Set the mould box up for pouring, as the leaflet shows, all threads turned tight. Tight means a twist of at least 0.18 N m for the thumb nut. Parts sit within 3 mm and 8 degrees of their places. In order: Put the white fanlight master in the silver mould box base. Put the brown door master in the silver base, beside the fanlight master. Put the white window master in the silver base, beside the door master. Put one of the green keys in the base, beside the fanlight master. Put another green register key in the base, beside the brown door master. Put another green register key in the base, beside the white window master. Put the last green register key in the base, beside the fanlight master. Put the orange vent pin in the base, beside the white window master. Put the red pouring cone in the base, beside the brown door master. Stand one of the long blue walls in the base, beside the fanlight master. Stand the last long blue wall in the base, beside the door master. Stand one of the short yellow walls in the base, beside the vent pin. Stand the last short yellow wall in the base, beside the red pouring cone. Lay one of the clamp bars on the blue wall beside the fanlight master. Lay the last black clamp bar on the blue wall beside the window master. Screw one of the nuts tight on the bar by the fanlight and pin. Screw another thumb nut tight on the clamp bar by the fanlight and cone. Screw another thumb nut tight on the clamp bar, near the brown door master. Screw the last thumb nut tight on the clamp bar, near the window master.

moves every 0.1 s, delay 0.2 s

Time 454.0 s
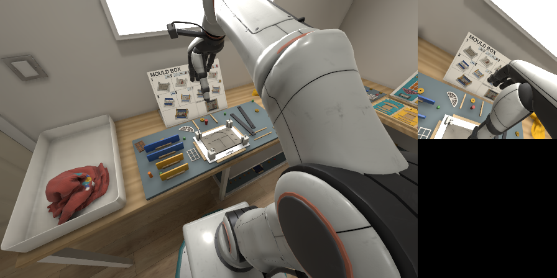C548 R491574382500600500466500594136t521485675i530648677m506649678r482650673l460647646e530536256

hold
B498496502
B493487507
B486475513
R503499499 B479463518
B474454523
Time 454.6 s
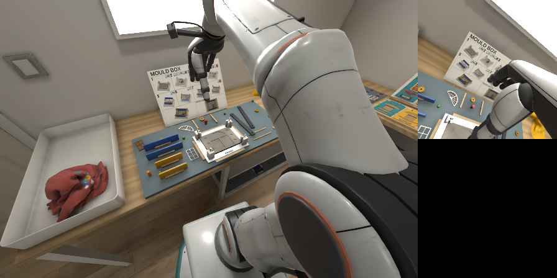C548 R491574382500600500466500594136t521485675i530648677m506649678r482650673l460647646e531536256

B472448526
B472448527
B473450526
B476455524
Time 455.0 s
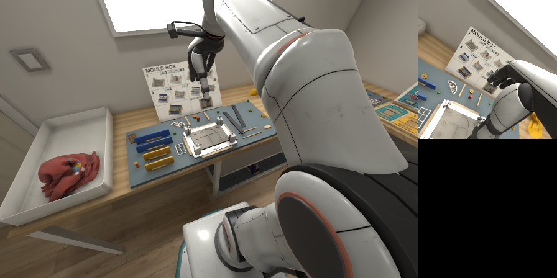C548 R491574382500600500466500594136t521485675i530648677m506649678r482650673l460647646e527536256

B480464519
B487476512
B494488506
hold
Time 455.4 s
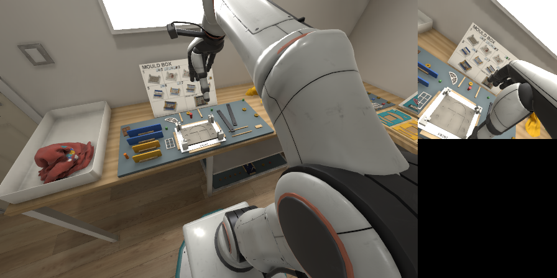C548 R491573382500600500466499594136t521484675i530648677m506649678r482650673l460647646e529536256

hold
hold
hold
hold
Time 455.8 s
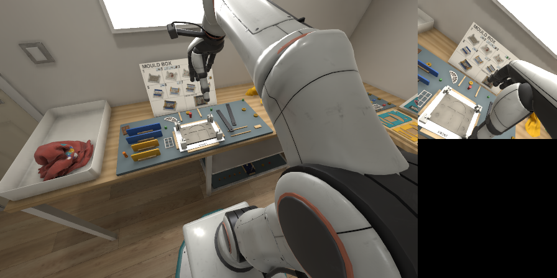C548 R491574382500600500466500594136t521484675i530648677m506649678r482650673l460647646e530536256

R501497500
R500490500e500491500
R500482500e500482500
R501476499e500478500
R501474499e500479501
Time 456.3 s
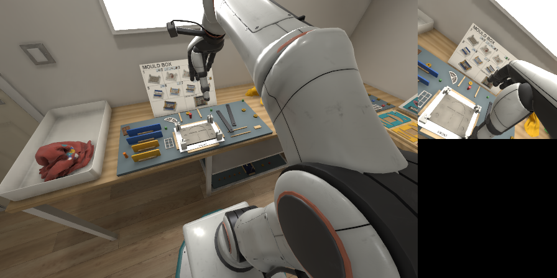C548 R491573382500600500466500594136t521484675i530648677m506649678r482650673l460647646e530536256

R501476500e500479501
R500479500e500479500
R500479500e500479500
R501479499e500479500
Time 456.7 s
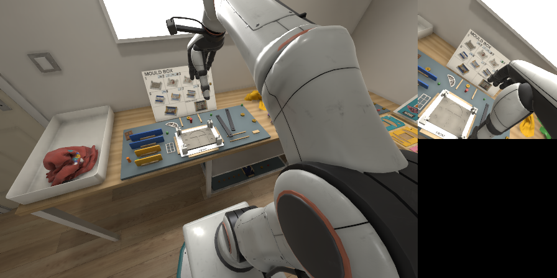C548 R491572382500600500466500594136t521484675i530648677m506649678r482650673l460647646e530536256

R501480500e500479499
R501484500e500479498
R500491500e500486498
hold
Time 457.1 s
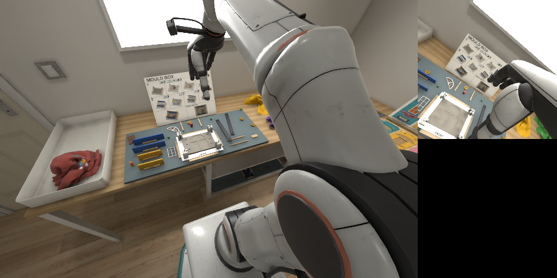C548 R491573382500600500466500594136t521484675i530648677m506649678r482650673l460647646e530536256

hold
hold
hold
hold
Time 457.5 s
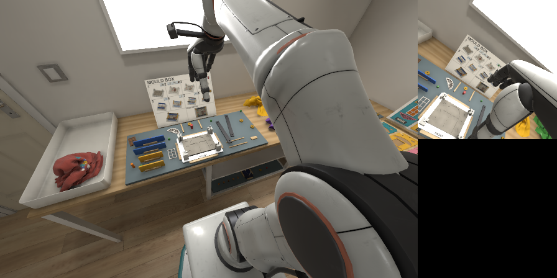C548 R491574382500600500466500594136t521484675i530648677m506649678r482650673l460647646e531536256

hold
Ri501500500m501500500r500482502l500495503
Ri503500500m502500500r500445491l503462510
Ri503500500m503500500r502414454l509421491
Rr504430429l510417449
Rr502470438l505452434
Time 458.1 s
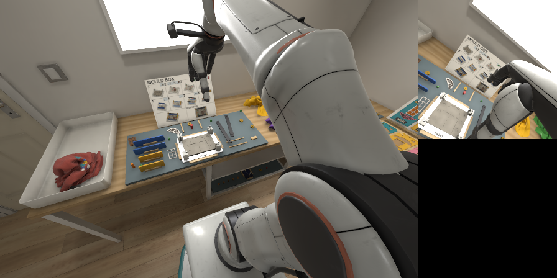C548 R491574382500600500466500594136t521485675i532648677m508649678r483589660l464602655e530536256

Ri501500500r501495471l501490455
Rr501500494l499503482
Rt500501500i500497501m500499500r501500494l501501493
R498503501500501500500t500506502i500491501m500493500
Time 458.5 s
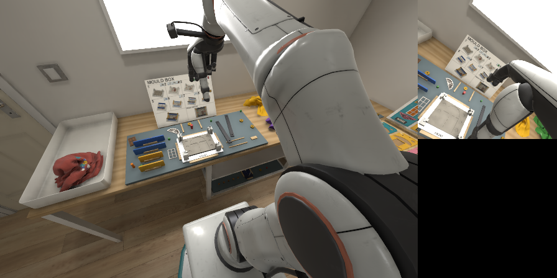C548 R491574382500600500466500594136t521484675i534648677m509649678r486557600l469555589e531536256

R495507504500503500500t500511501i500486501m500488500
R492511507500505500500t500515501i500488500m500488500
R489514508500506500500t500512500i500490500m500488500
R487516509500507500500t500510500i500489500m500488500
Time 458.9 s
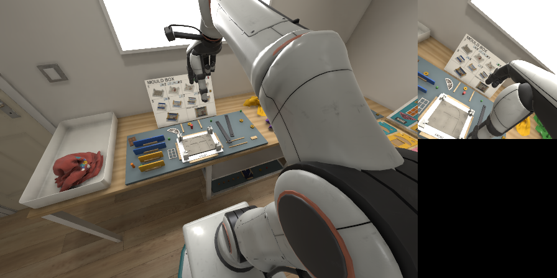C548 R489576384500600500470500595118t522496677i533634678m509638678r486557594l470555585e531536257

R486517510500507500500t500512500i500489500m500488500
R487517510501507500500t500512500i500490500m500488500
R488516510501508500500t500510500i500489500m500488500
R487516509500508500500t500510500i500489500m500488500
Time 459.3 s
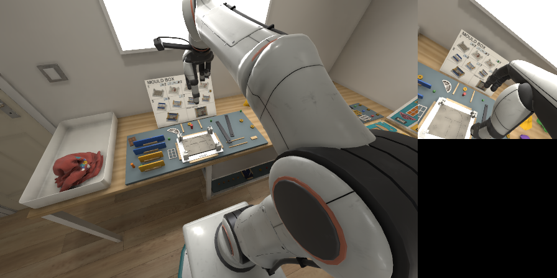C548 R482585388500600500482500598086t521512677i533619678m509621678r486557594l470555585e530535261

R487516510500507500500t500509500i500489500m500488500
R487516510501507500500t500509500i500488500m500488500
R487516510501507501500t500509500i500487500m500488500
R487517510501507501500t500510500i500487500m500488500
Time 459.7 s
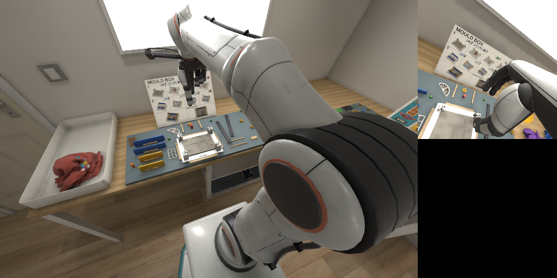C548 R476592393500600500493500600060t521523677i533604678m509605678r486557594l470555585e529535267

R487517510500508500500t500510500i500488500m500488500
R487516509500507500500t500511500i500493500m500494500
R487516509501507500500t500511500i500496500m500495500
R487516509501507500500t500501499i500497499
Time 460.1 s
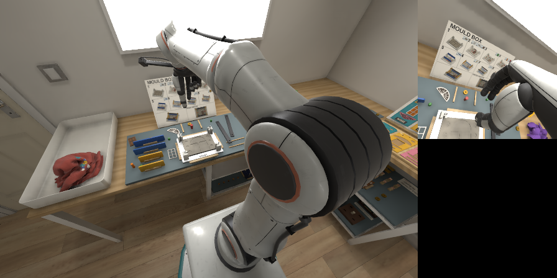C548 R470600397500600500504500600034t522536677i533591678m509593678r486557594l470555585e525535273

R487516510500507500500t500507498i500495498m500493498r500500498l500501498
R488516510500507500500t500503500i500499500m500498500r499500500l500501500
R488517510501508500500t500506499i500498500m500498499r500500499l500500499
R487516509501507500500t501512497i499495499m500496498r500500496l500500497
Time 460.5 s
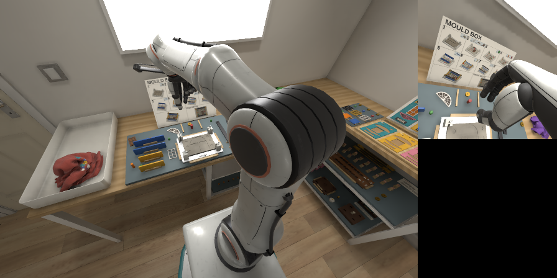C548 R465606401500600500514500599024t522542676i533587677m509587677r486557593l470556584e520536281

R487517509500507500500t500501500i500502500m500501500r500500501l501499501
R488517510500507500500t500501500i500501500m500499500r500500501l501500501
R487517509500507500500t499494502i501505501m500504502r500500503l500500502
R487516509501507500500l500500501
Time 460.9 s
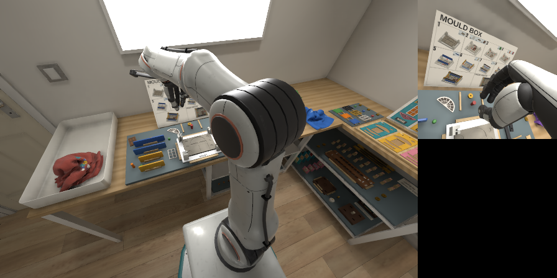C548 R459614405500600500525500597019t522547675i533587677m509587677r486557593l470555584e515538288

R488516509501507501500
R488517509500507501500
R489518508500507500500
R490518508500506500500
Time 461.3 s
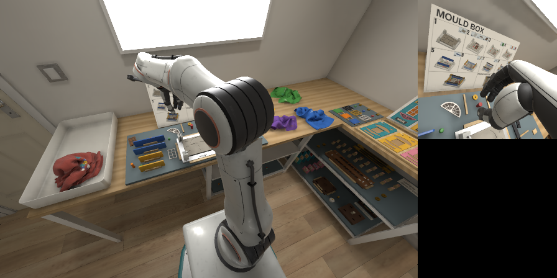C548 R453622410500600500537500593024t521544676i534589678m509589678r486557594l470555585e508541295

R490518508501506500500
R491519507501505500500
R491520506500505500500
R494521505500504500500
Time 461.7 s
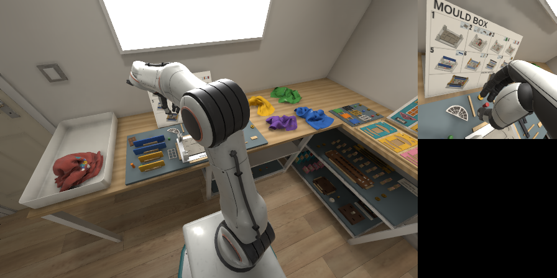C548 R448631413500600500544500590024t521544676i534589678m509589678r486557594l470555585e502545302

R495522504500503501500
R497523502501502501500
R499522501501501500500
R501522499
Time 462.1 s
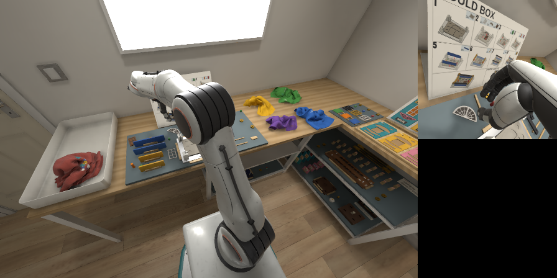C548 R446641415500600500548500588024t521544676i534589678m509589678r486557594l470555585e498549306

R501521499
R501518499
R501513500
R501507500
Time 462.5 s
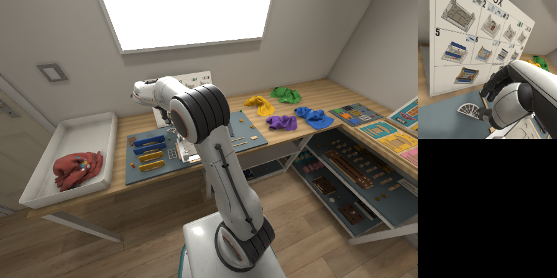C548 R446650415500600500548500587024t521544676i534589678m509589678r486557594l470555585e496550308

hold
R501499499
hold
hold
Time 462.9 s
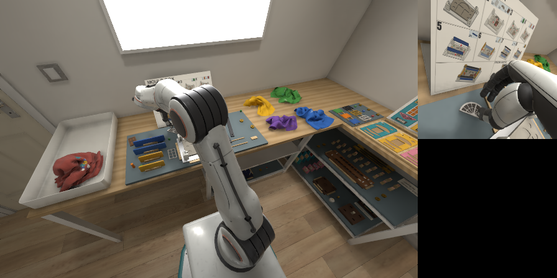C548 R446651415500600500548500588024t521544676i534589678m509589678r486557594l470555585e496551309

hold
hold
R502497499
hold
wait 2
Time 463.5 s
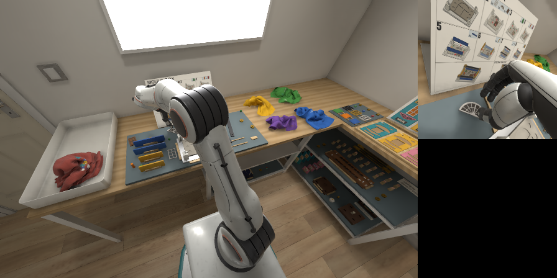C548 R446651415500600500548500588024t521544676i534589678m509589678r486557594l470555585e496551309

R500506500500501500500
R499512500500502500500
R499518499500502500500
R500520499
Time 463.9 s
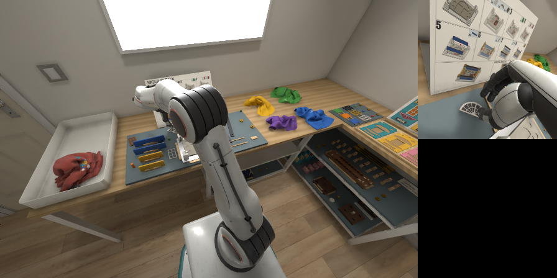C548 R445654415500600500550500587024t521544676i534589678m509589678r486557594l470555585e495552310

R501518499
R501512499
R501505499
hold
